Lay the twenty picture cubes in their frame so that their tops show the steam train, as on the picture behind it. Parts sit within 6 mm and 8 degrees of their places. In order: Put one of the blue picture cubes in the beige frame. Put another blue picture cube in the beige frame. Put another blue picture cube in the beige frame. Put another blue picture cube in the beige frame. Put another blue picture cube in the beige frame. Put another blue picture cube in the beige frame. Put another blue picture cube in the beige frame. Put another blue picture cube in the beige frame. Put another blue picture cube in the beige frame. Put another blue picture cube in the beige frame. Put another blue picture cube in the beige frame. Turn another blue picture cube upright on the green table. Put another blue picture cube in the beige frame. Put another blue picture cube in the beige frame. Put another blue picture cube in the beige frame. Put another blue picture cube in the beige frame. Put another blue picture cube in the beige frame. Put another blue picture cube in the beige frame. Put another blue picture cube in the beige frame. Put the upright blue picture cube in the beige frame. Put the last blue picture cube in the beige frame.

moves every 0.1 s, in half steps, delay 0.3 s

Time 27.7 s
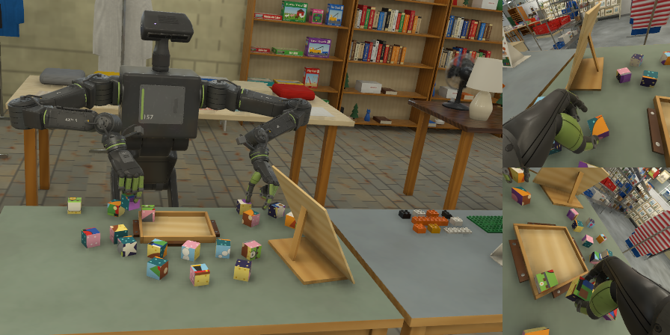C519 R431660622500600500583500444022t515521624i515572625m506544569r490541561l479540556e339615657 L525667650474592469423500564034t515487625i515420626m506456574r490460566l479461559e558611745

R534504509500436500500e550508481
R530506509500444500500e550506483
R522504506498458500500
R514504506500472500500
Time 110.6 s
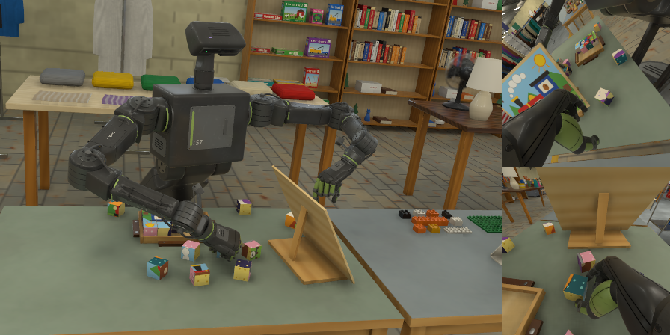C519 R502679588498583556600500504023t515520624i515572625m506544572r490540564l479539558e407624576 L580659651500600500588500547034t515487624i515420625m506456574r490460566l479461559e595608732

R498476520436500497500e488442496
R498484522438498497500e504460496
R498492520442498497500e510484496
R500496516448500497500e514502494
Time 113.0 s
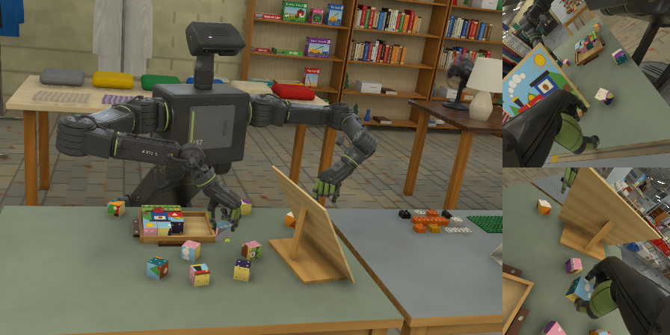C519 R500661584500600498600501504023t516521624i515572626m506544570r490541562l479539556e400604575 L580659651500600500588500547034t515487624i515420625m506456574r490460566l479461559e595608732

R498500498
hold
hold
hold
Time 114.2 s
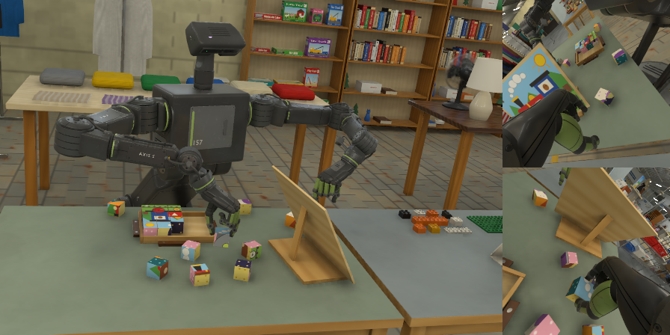C519 R499662581500600495600500504022t515521624i515572626m506544570r490541562l479539556e399604576 L580659651500600500588500547034t515487624i515420625m506456574r490460566l479461559e595608732

R494534500508496500500m500500499l500501499
R496544500506496502500t500505500r500500499
R498544500504498500500
R498540502e508510498
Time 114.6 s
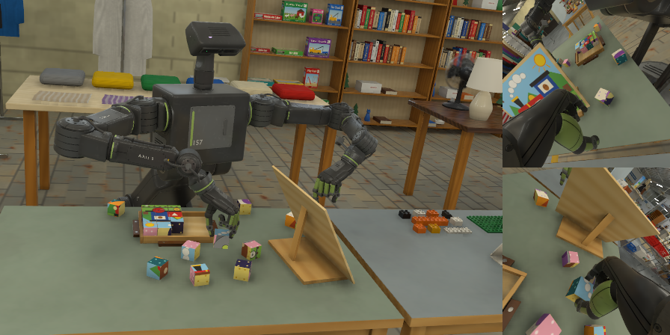C519 R499666581500600498600500505023t515520625i515572625m506544570r490541562l479540556e399606576 L580659651500600500588500547034t515487624i515420625m506456574r490460566l479461559e595608732

R498536500
R498524500
R498514502t500504499i500496499
Rt500501500i500499500
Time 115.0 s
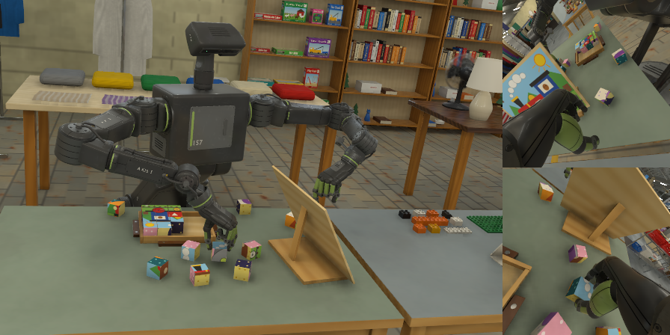C519 R499675581500600500600500506022t515520625i515572625m506544569r490541561l478540555e401609575 L580659651500600500588500547034t515487624i515420625m506456574r490460566l479461559e595609732

R498500502t500499500i500501500
R498490502t500497500i500504500
R498478502t500495500i500505500
R498462500t500493500i500507500m500500502r500500502l500500502
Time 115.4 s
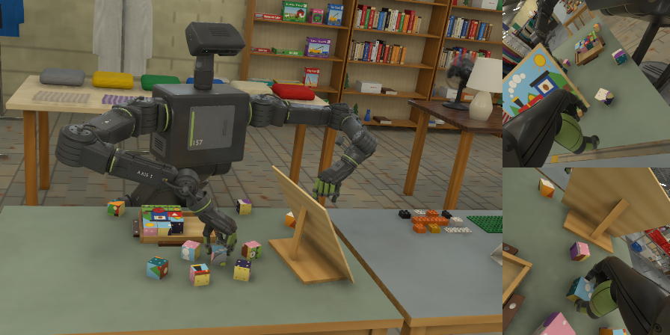C519 R499677581500600500600500506024t515519625i515572625m506544569r490541561l478540555e401610575 L580659651500600500588500547034t515487624i515420625m506456574r490460566l479461559e595609732

R496450498500498500500t500495500m500500504r500499503
R490442486500494498500t500498500m500500504
R483442468500490494500m500500503r500500502l500500501
R471454443502484490500r500500502l500500501
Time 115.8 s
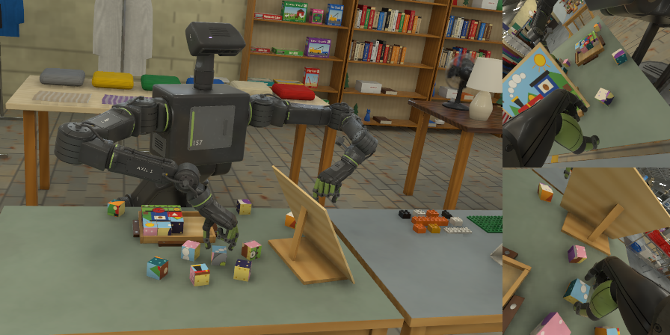C519 R498670581500600500600500507033t515513625i515579625m506544571r490541563l478540557e400607576 L580659651500600500588500547034t515487624i515420625m506456574r490460566l479461559e595609732

R460466425502478488500m500500501
R452482409504472486500
R448494399504470484500
R448500395506468482500l501499501
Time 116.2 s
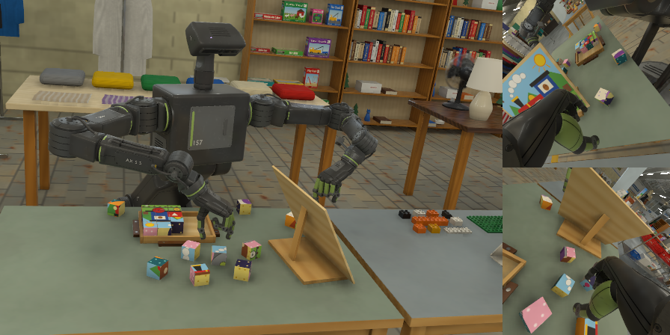C519 R493660570507600501598493518034t515513625i515580625m506543574r490540565l478540558e393606578 L580659651500600500588500547034t515487624i515420625m506456574r490460566l479461559e595609732

R450500397506468482500e534520487
R454498405506470484500e554514479
R460496417504476488500
R469500437504482492500
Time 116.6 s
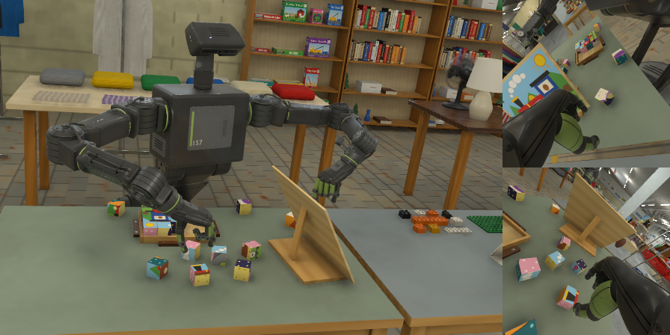C519 R483659547519598509590479539034t515513625i515580625m506544574r490540566l478539559e396612577 L579659651500600500588500547034t515487624i515420625m506456574r490460566l479461559e595608732

R479500458502488494500
R488498478500492498500
R496498494500496500500
R498498500
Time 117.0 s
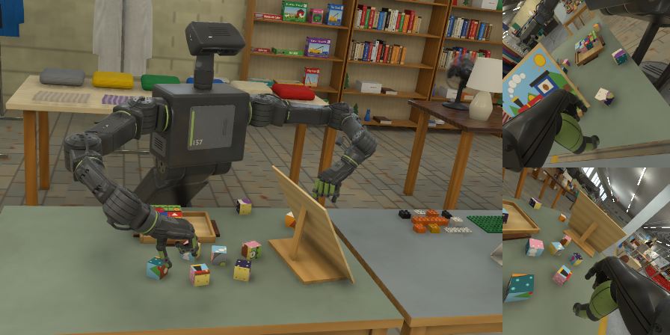C519 R476659533525596516581470550034t515513625i515580625m506544574r490540566l479539559e408614573 L579659651500600500588500547034t515487624i515420625m506456574r490460566l479461559e595608733

R498498500
hold
hold
hold
R500500512504506504500
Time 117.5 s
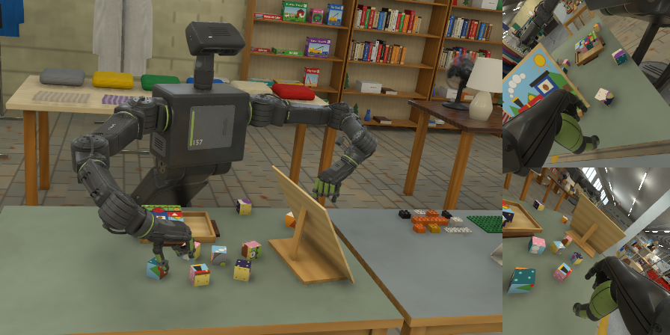C519 R476659532525596516580470552034t515513625i515580625m506544574r490540566l479539559e411614573 L579659651500600500588500547034t515487624i515420625m506456574r490460566l479461559e595608733

R500502524510514510500
R501506538516524518500
R501510548522532522500
R501514558528536525500e450492517
R501514564534540525500e454490515
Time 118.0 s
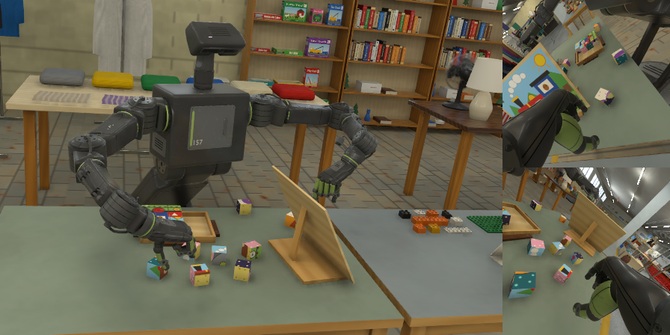C519 R476660535521596519585473545034t515513625i515580625m506544574r490540566l479539559e405614574 L579659651500600500588500547034t515487624i515420625m506456574r490460566l479461559e595608733

R501510566538540523500e456490517
R499506566540540519500
R497506566542538515500
R497510566542536511500
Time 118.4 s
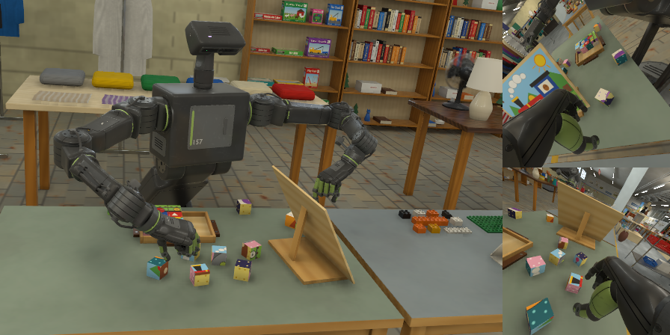C519 R476663548510593536598484514034t515513625i515580625m506544574r490540566l479539559e395612578 L579659651500600500588500547034t515487624i515420625m506456574r490460566l479461559e595609733

R495516560540532507500
R495520552536528505500
R497520540526520503500
R497516528516514500500
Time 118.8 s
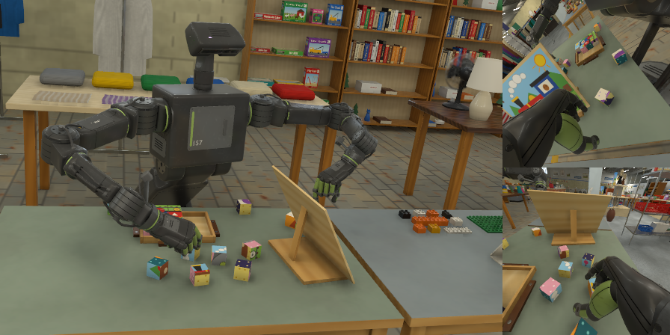C519 R476664564514579560598495484034t515513625i515580625m506544574r490540566l479539559e386613582 L579659651500600500588500547034t515487624i515420625m506456574r490460566l479461559e595609732

R498508514508506498500
R498504506504502498500
hold
hold
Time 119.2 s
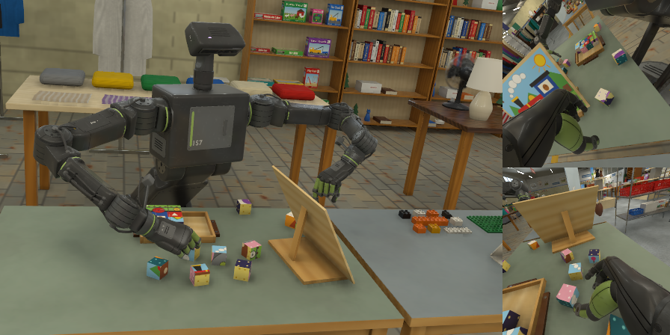C519 R476668571522568570595500470034t515513625i515580625m506544574r490540566l479539559e383615585 L579659651500600500588500547034t515487624i515420625m506456574r490460566l479461559e595609732

hold
R504514520
R509532536t500505500i500495500
R509542538500502500500
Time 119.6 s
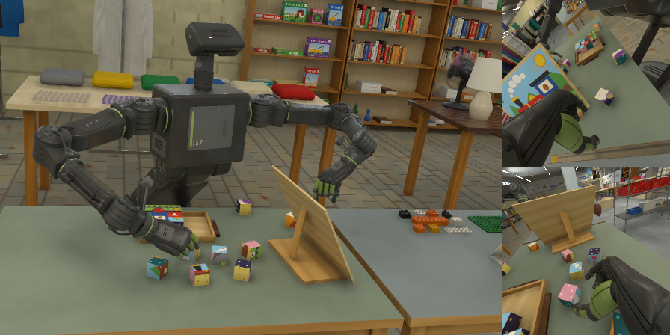C519 R476668572523567571595500469034t515513625i515580625m506544574r490540566l479539559e383615585 L579659651500600500588500547034t515487624i515420625m506456574r490460566l479461559e595609732

R507540528t500505500i500495500
R504530516t500505500i500495500
R502518506t500504500i500495500
R500508502t500505500i500495500
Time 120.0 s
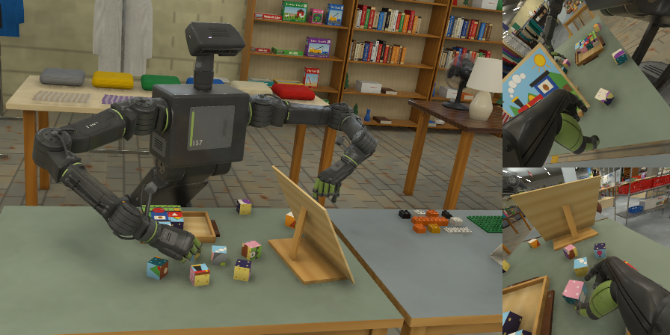C519 R478677579523567571595500469027t515517625i515575625m506544574r490540566l479539559e383618586 L579659651500600500588500547034t515487624i515420625m506456574r490460566l479461559e595609732

Rt500502499i500499500
Rt500504499i500497499m500500499r500500499l500500499
R500498502496500502500m500500498r500501498l500500498
R500490504482500506500t500504499i500496499m500500497e492478502
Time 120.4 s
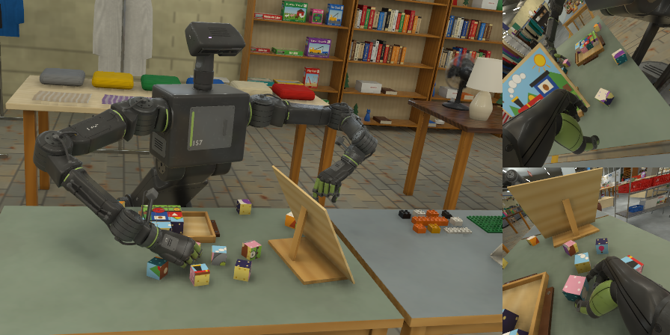C519 R478679579524567571595500468023t515520625i515572626m506544574r490540566l479539559e383619585 L579659651500600500588500547034t515487624i515420625m506456574r490460566l479461559e595609732

R500482508468500511500m500500497r500501498e484464506
R502478510458500515500e482462508
R504478512452500515500e482460508
R504478514450500515500e488464506
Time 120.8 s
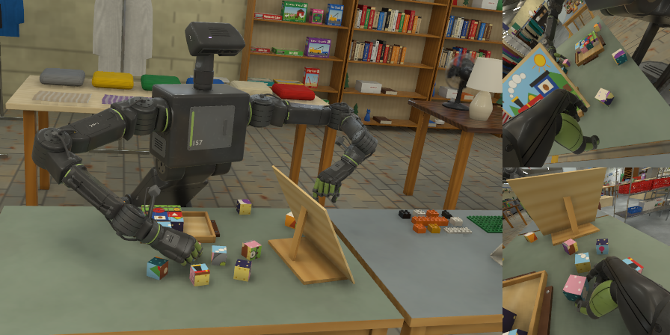C519 R478678580520576562595501468023t515520624i515572625m506544571r490541564l478539557e381615586 L579659651500600500588500547034t515487624i515420625m506456574r490460566l479461559e595608732

R502480514450500517500e494470502
R502486512450500517500
R504490512450500517500
R504494512448500517500
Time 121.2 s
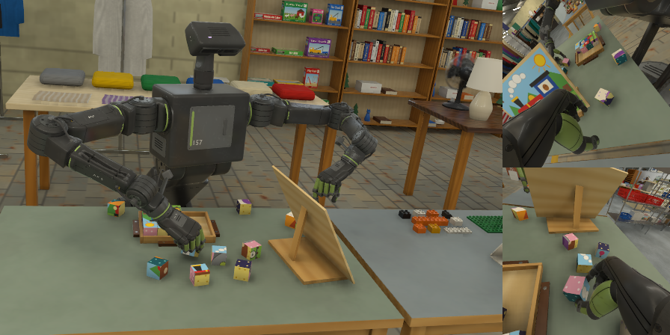C519 R478675582509595530595501469023t515520624i515572625m506544570r490541563l478539557e379607587 L579659651500600500588500547034t515487624i515420625m506456574r490460566l479461559e595608732

R504500512444500517500
R506502514452500513500
R510502516474500505500
R508506518500500500500
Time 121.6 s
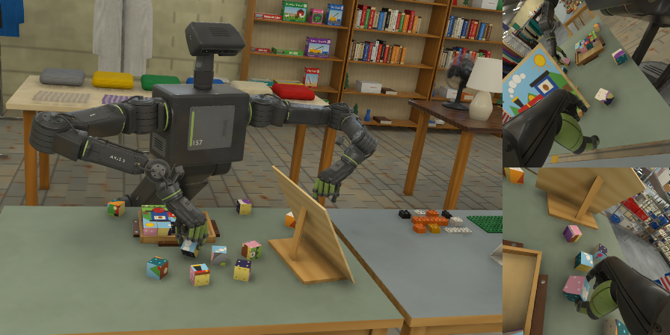C519 R478674583496600491595501469023t515520624i515572625m506544570r490541563l478539557e383607584 L579659651500600500588500547034t515487624i515420625m506456574r490460566l479461559e595609732

R506510522518500494500
R504510518532500491500
R500506508544500487500
R498496498540500487500
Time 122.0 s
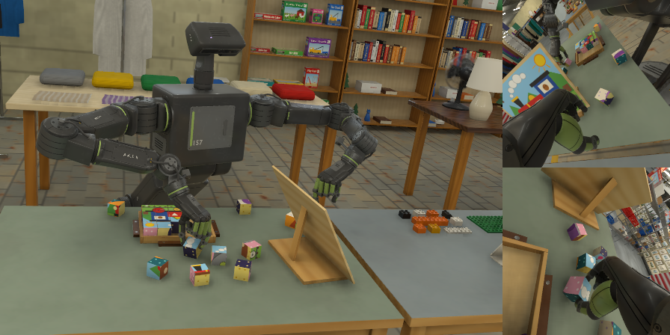C519 R480676587496599486595500469023t515520624i515572625m506544570r490541563l478539557e386608582 L580659651500600500588500547034t515487624i515420625m506456574r490460566l479461559e595609732

R498486496522500490500
R500472500
R500458500
R498450502498496500500
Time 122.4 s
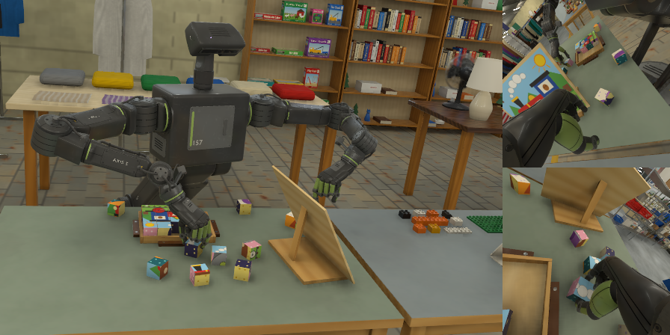C519 R480675589504599512595500469023t515520624i515572625m506544570r490541563l478539557e382607585 L579659651500600500588500547034t515487624i515420625m506456574r490460566l479461559e595609732

R496446506498488502500
R494450510498474502500e494478506
R494460514498458500500e494480504
R490474518496446500500
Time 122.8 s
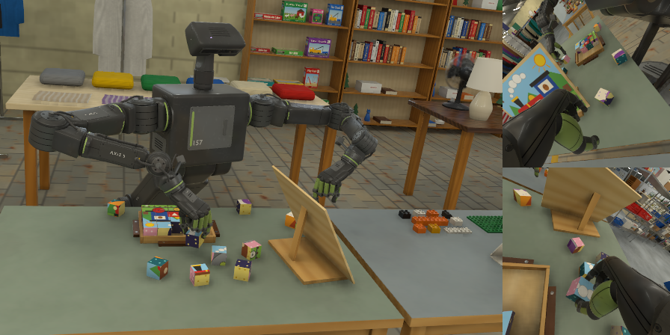C519 R480665589503599511596500473023t515520624i515572625m506544570r490541563l478539557e380604586 L579659651500600500588500547034t515487624i515420625m506456574r490460566l479461559e595609732

R488488522496438500500
R488496522494434500500
R488498522494432500500
R488498524496432500500
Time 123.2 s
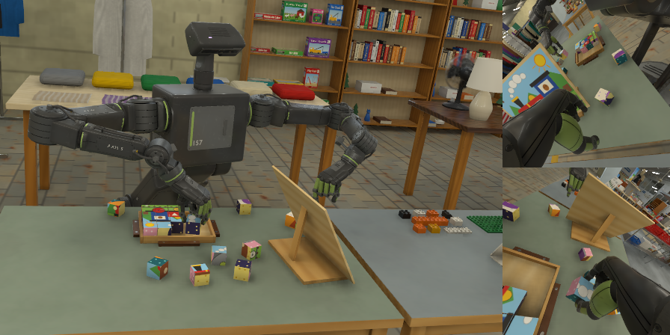C519 R478660593499600509599500510023t515520624i515572625m506544570r490541563l478539557e380602587 L579659651500600500588500547034t515487624i515420625m506456574r490460566l479461559e595609732

R488498524496432498500
R486500524496432496500e528498483
R484500524496432496500e530496483
R484500524496432496500e530496483
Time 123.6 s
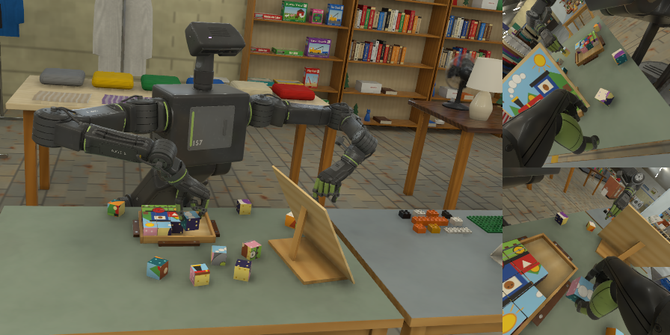C519 R475659597497600504582500557023t515520624i515572625m506544570r490541563l478539557e384602583 L579659651500600500588500547034t515487624i515420625m506456574r490460566l479461559e595609732

R484498524496432496500
R484498522498434496500
R484500522498434496500
R486504522498436496500
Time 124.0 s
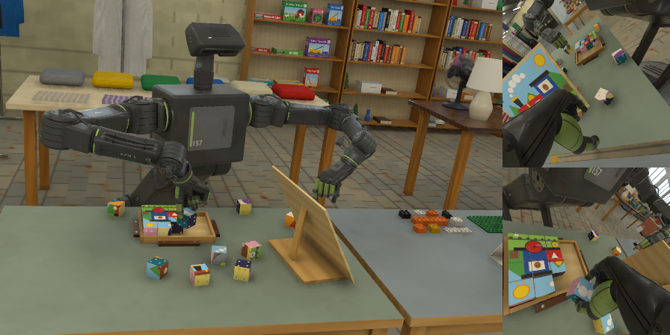C519 R472660602500600500544500590023t515520624i515572625m506544570r490541563l478539557e391602580 L579659651500600500588500547034t515487624i515420625m506456574r490460566l479461559e595609732

R486506520500440496500
R488508516500450496500e528496489
R490506512500466496500e522496492 Le500496500
R494504508500480500500
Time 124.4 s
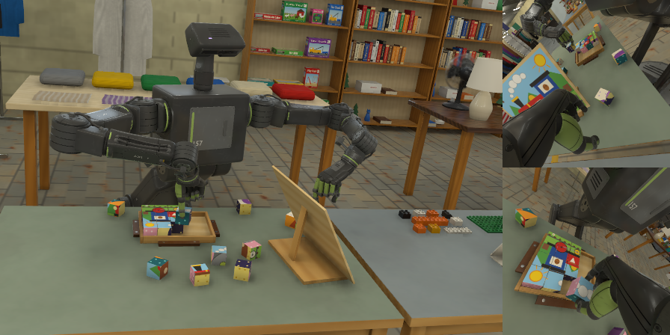C519 R469660607503600500497500600023t515520624i515572625m506544570r490541563l478539557e398603576 L580659651500600500588500547034t515487624i515420625m506456574r490460566l479461559e595609732

R496502504500490500500
hold
hold
hold
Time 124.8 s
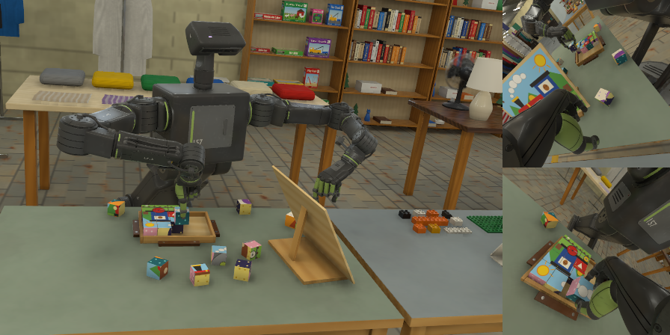C519 R468662608505600501479500598023t515520624i515572625m506544570r490541563l478539557e402603575 L580659651500600500588500547034t515487624i515420625m506456574r490460566l479461559e595608732

hold
R498506496516498504500t500504500i501496500r500500499l501501499
R498514492530498507500t500505500i501495500m500500499r500500498
R498522494526500505500l500501498
R498526500514500502500m500500499
